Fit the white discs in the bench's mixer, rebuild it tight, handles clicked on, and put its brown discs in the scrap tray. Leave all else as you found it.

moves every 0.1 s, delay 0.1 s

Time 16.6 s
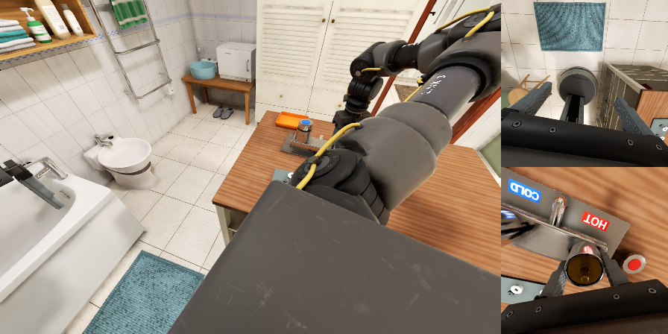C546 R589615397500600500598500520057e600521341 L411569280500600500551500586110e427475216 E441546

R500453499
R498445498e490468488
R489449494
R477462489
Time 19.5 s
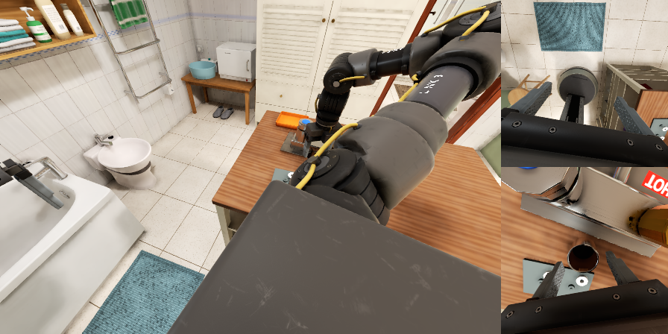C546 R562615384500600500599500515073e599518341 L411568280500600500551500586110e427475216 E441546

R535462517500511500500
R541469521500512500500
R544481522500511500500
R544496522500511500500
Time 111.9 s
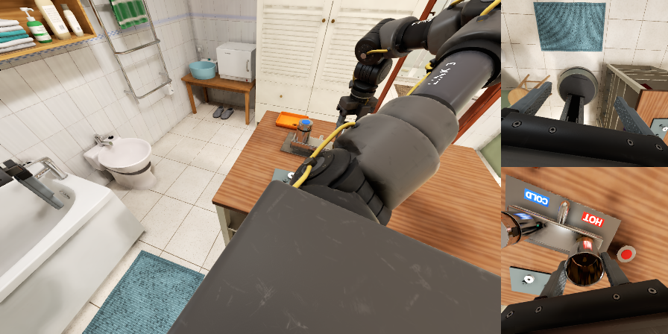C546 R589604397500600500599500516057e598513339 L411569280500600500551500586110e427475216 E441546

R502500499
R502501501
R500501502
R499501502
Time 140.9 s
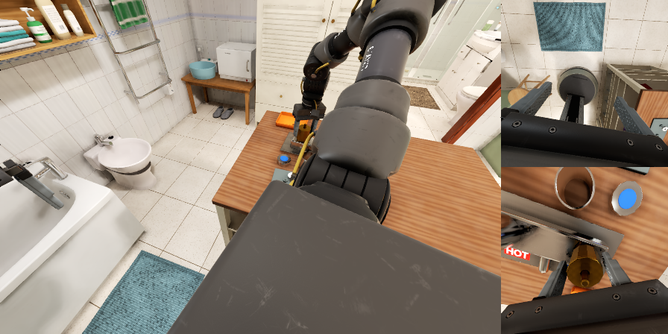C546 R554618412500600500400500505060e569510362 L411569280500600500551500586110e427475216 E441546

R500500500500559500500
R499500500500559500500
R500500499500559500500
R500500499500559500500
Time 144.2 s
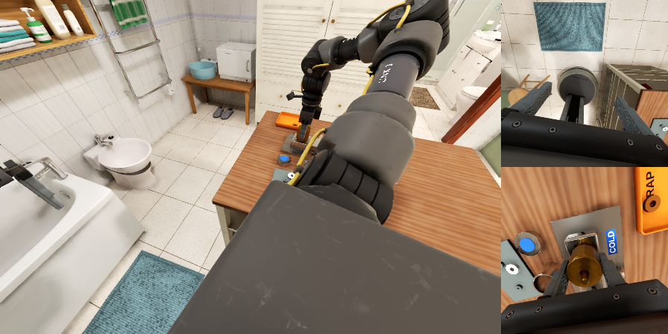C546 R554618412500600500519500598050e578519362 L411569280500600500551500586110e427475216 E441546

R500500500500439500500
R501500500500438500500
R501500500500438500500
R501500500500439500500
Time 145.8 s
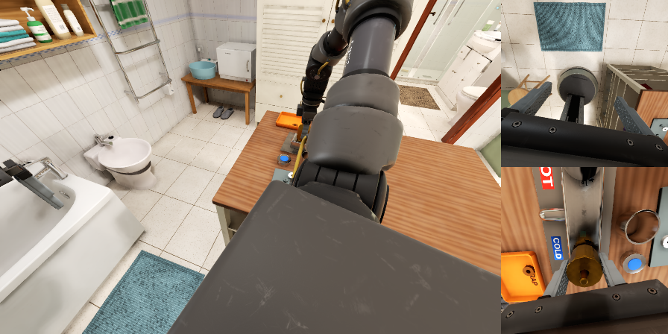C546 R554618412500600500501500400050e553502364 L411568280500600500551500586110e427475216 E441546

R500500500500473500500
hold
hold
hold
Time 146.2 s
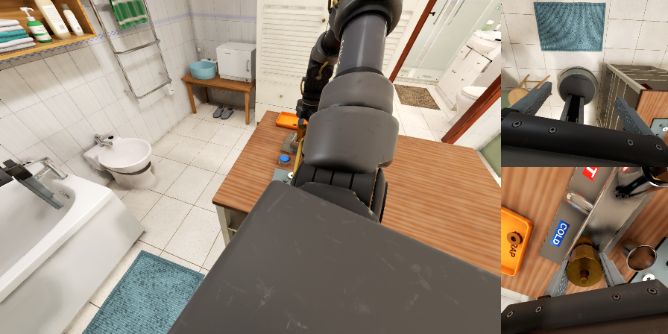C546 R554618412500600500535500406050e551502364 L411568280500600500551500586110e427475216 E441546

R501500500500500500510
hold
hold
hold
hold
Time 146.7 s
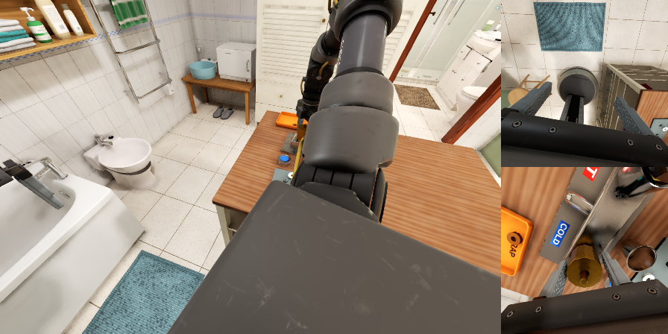C546 R555618412500600500535500406060e551502364 L411568280500600500551500586110e427475216 E441546

R499500499
R499500499500512500500
R500500500500534500500
R500500500500552500500
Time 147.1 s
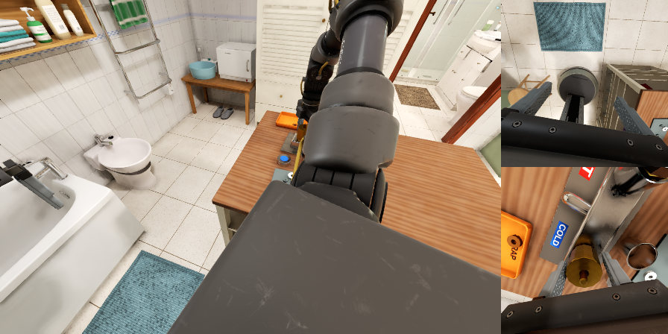C546 R555618412500600500516500401060e553502364 L411569280500600500551500586110e427475216 E441546

R500500500500558500500
R500499500500558500500
R500500500500559500500
R499500499500560500500
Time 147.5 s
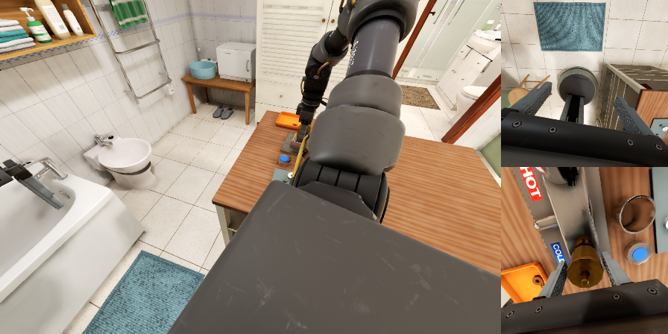C546 R555618412500600500441500419060e560504363 L411568280500600500551500586110e427475216 E441546

R499500499500560500500e514507498
R500499500500559500500
R500499500500559500500
R500500500500559500500
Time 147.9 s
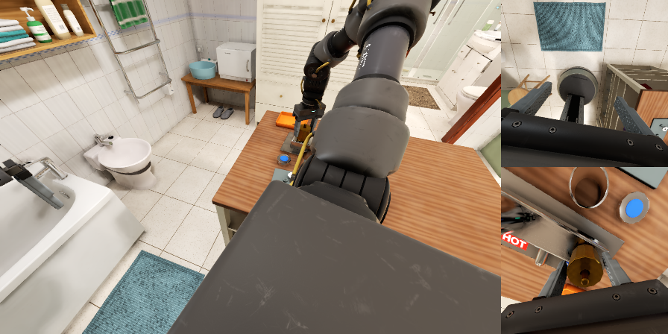C546 R554618412500600500401500487060e567508362 L411568280500600500551500586110e427475216 E441546

R500500499499559500500
R500500500499559500500
R500500500500559500500
R500500500500559499500
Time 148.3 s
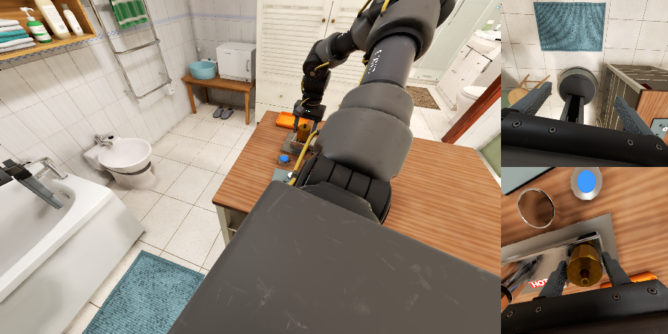C546 R555618412500600500422500563060e573513362 L411568280500600500551500586110e427475216 E441546

R500500499500558499500
R500500500500559500500
R500500500500559500500
R500500500500559500500
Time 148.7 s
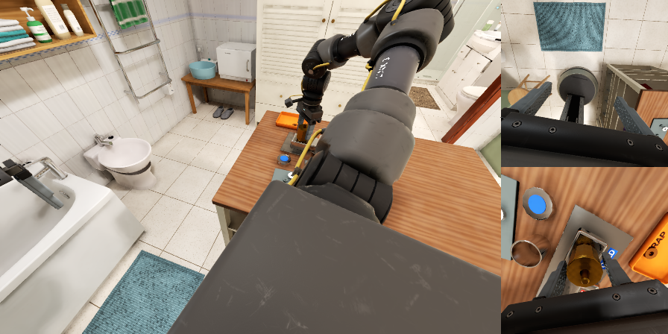C546 R555618412500600500490500600060e577518361 L411568280500600500551500586110e427475216 E441546

R500499500500560500500
R499500499500559500500
R500500499500559500500
R500500499500559500500
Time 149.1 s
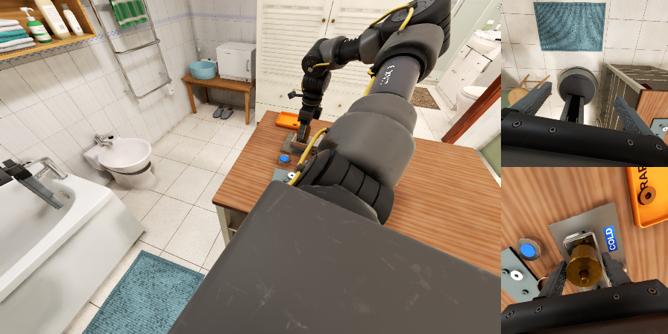C546 R555618412500600500566500576060e581523361 L411568280500600500551500586110e427475216 E441546

R500500500500559500500
R500500500500559500500
R500500500500559500500
R500499500500547500500
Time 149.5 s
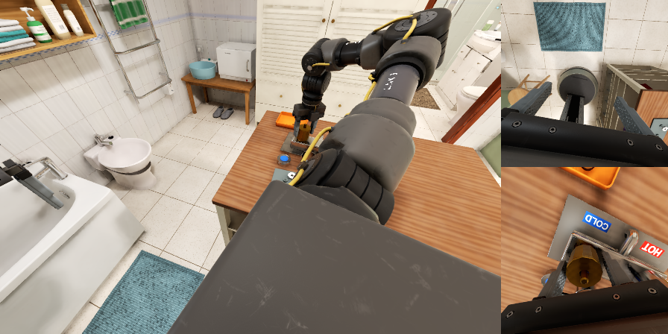C546 R555618412500600500600500505060e583528361 L411568280500600500551500586110e427475216 E441546

R500499500500525500500
R500500499500508500500
hold
hold
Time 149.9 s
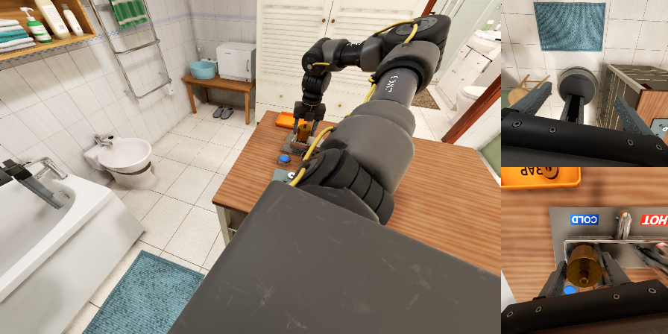C546 R555618412500600500598500482060e584529362 L411568280500600500551500586110e427475216 E441546

R499499500500500500460
R499500500500500500460
R500500500500500500460
R500500500500499500460
R500500500500496500490
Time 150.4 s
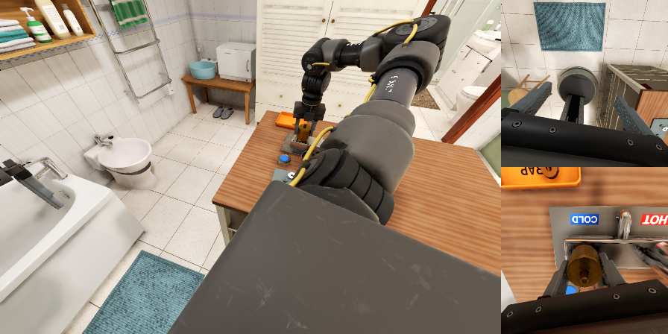C546 R555618412500600500598500482051e584529362 L411568280500600500551500586110e427475216 E441546

R500500500500477500490e497493500
R500500500500455500490
R500500500500442500500
R500500500500438500500
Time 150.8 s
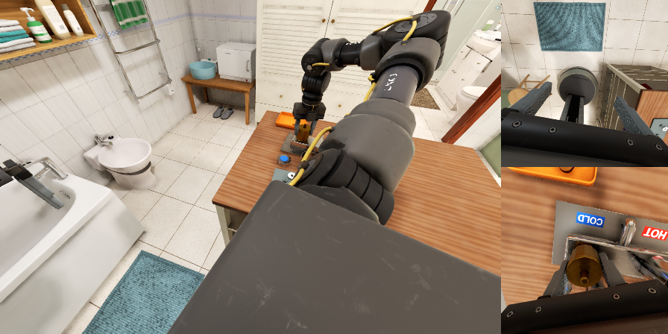C546 R555618412500600500598500521051e582526362 L411569280500600500551500586110e427475216 E441546

R500500500500438500500
R500500500500439500500
R500500500500439500500
R500500500500438500500
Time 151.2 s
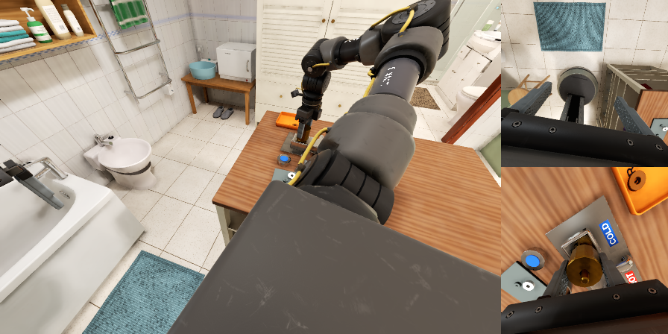C546 R554618412500600500550500587051e580521361 L411569280500600500551500586110e427475216 E441546

R500500500500439500500
R500500500500438500500e487484501
R500500500500438500500
R500500500500439500500
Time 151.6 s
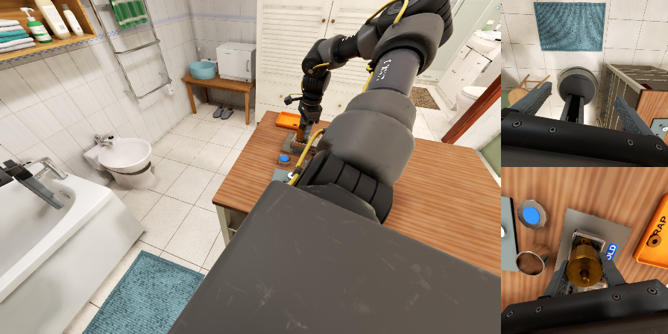C546 R554618412500600500459500591051e575515362 L411569280500600500551500586110e427475216 E441546

R500500500500439500500
R500500500500439500500
R500500500500438500500
R500500500500438500500
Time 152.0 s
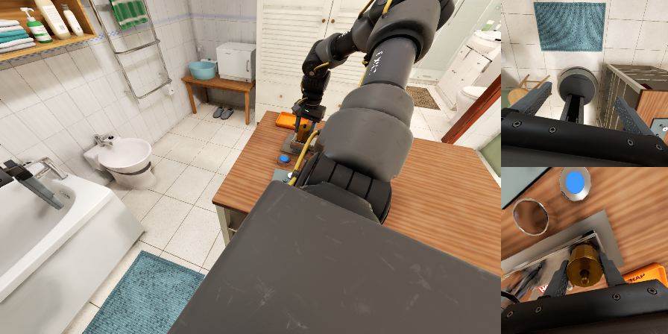C546 R554618412500600500409500541051e570510362 L411569280500600500551500586110e427475216 E441546

R500500500500439500500
R500500500500439500500
R500500500500438500500
R500500500500438500500
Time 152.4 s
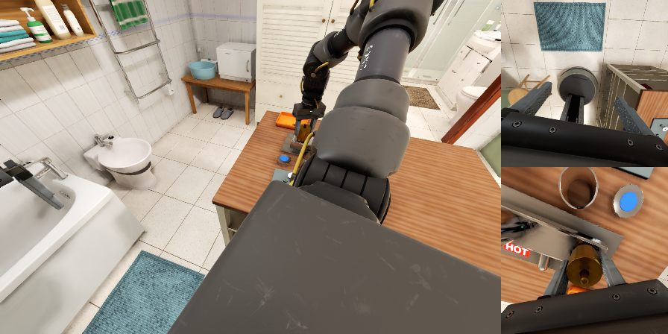C546 R554618412500600500414500450051e563506363 L411569280500600500551500586110e427475216 E441546

R501500500500439500500
R500500500500439500500
R501500500500438500500
R500500500500438500500
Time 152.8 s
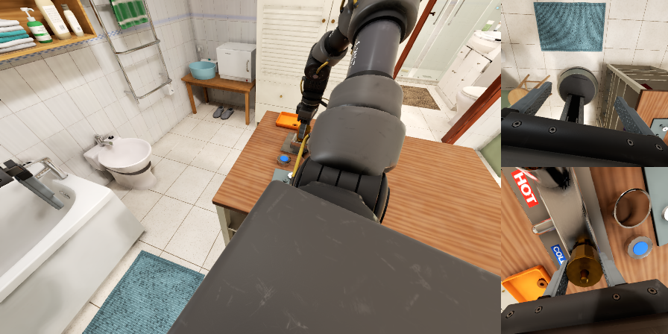C546 R554618412500600500469500405051e557503364 L411569280500600500551500586110e427475216 E441546

R500500500500439500500e478495503
R500500500500442500500
R501500500500461500500
hold
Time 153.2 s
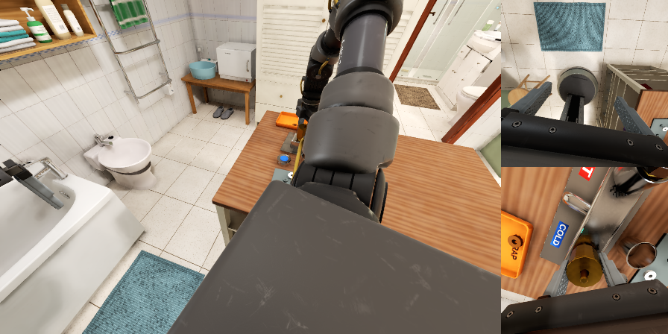C546 R554617412500600500546500411051e549501364 L411568280500600500551500586110e427475216 E441546

hold
hold
R500500500500500500510
R500500500500500500509
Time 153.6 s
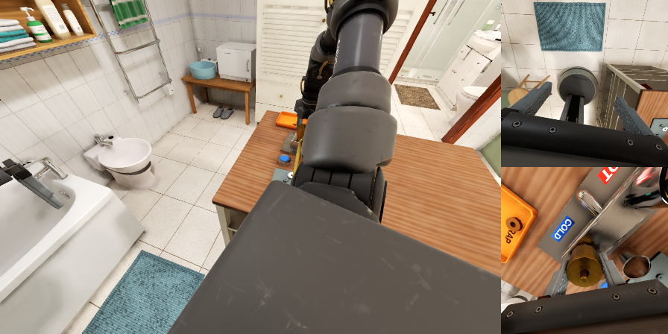C546 R554617412500600500552500415051e549501364 L411568280500600500551500586110e427475216 E441546

hold
hold
R500500500500512500500
R500500500500534500500
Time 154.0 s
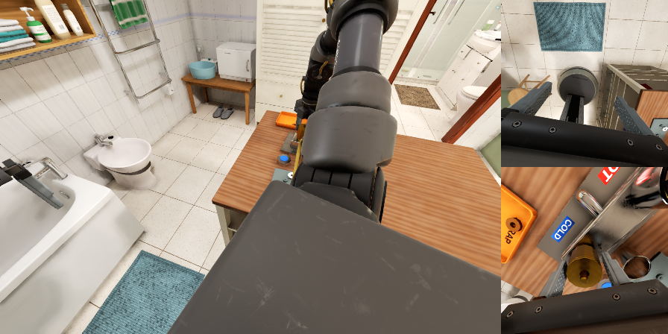C546 R555617412500600500548500413060e549501364 L411568280500600500551500586110e427475216 E441546

R500500500500552500500
R500500500500559500500
R500500499500560500500
R500500499500560500500
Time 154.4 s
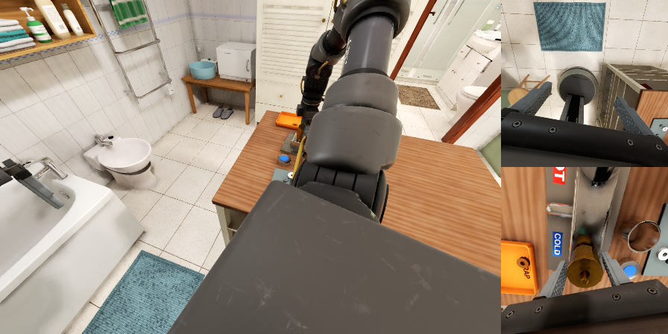C546 R554617412500600500477500403060e557503363 L411568280500600500551500586110e427475216 E441546

R500500499500561500500
R500500500500560500500
R500500500500559500500
R500500500500559499500
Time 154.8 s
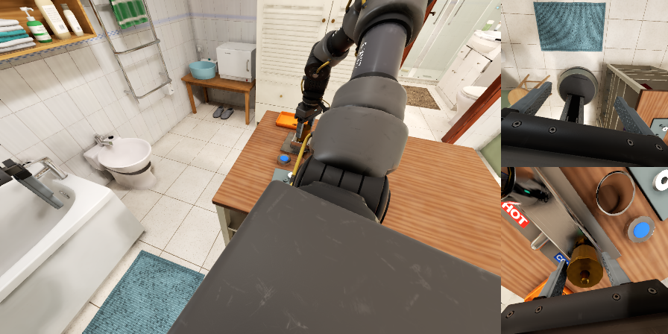C546 R555617412499600500413500451060e564506362 L411568280500600500551500586110e427475216 E441546

R499499500500560499500
R500499500500560500500e512509499
R500500500500560500500
R500500499500559500500
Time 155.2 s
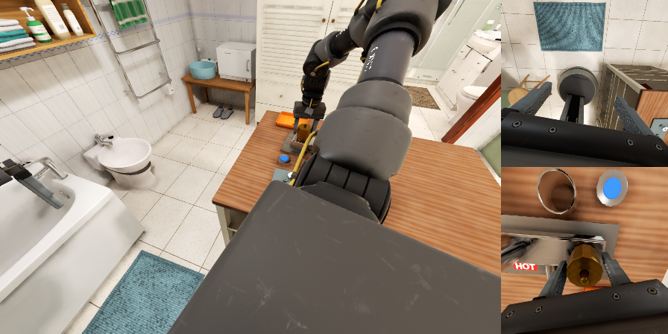C546 R555617412500600500404500529060e570510362 L411568280500600500551500586110e427475216 E441546

R499500500500560500500
R500500500500560500500
R500500500500560500500
R500500499500560500500
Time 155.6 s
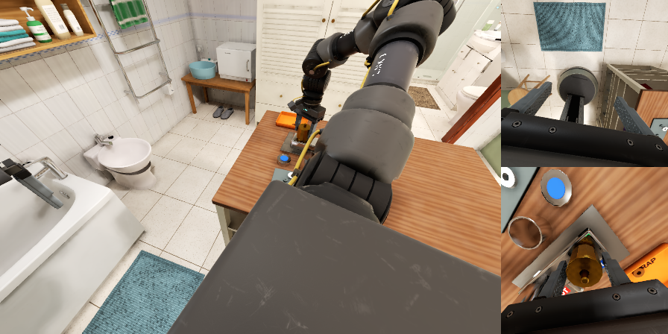C546 R555617412500600500456500590060e575515361 L411568280500600500551500586110e427475216 E441546

R500499499500548500500
R500500500499526500500
hold
hold
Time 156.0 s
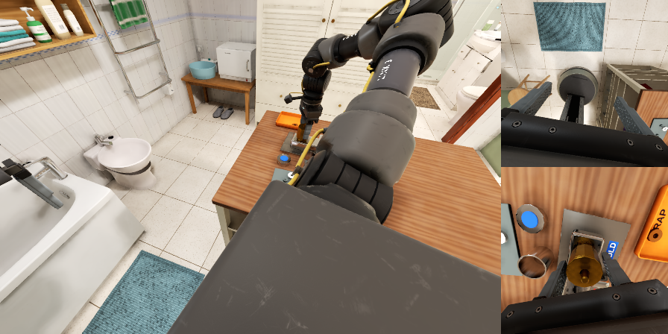C546 R554617412500600500498500600060e577518361 L411568280500600500551500586110e427475216 E441546

hold
R500499499500500500460
R500499499500500500460
R500499499500500500460
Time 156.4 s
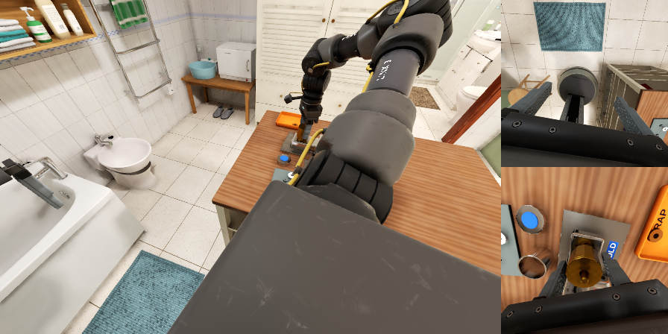C546 R554617412500600500498500600053e577518361 L411568280500600500551500586110e427475216 E441546

R500500500500500500460
R500500500500496500490
R500500500501478500490
R500500500501457500490
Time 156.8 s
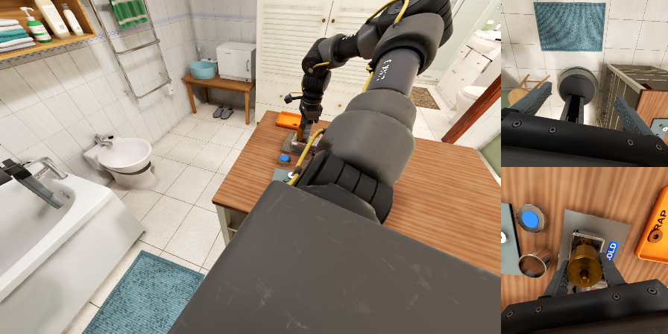C546 R554617412500600500488500599050e577517361 L411568280500600500551500586110e427475216 E441546

R500500500500444500500
R500500500500441500500
R500500500501440500500
R500500500501441500500e485485501
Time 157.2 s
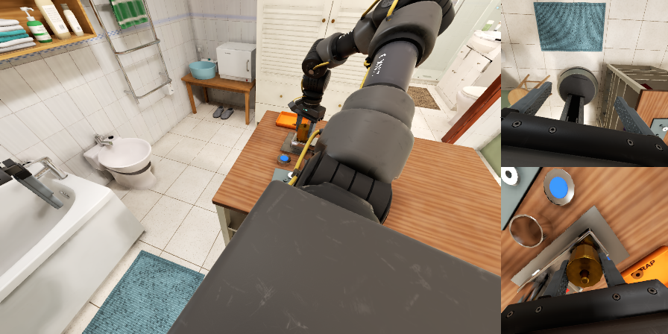C546 R555617412500600500422500562050e573513362 L411568280500600500551500586110e427475216 E441546

R500500500500441500500
R500500500500441500500
R500500500500441500500
R500500500500441500500
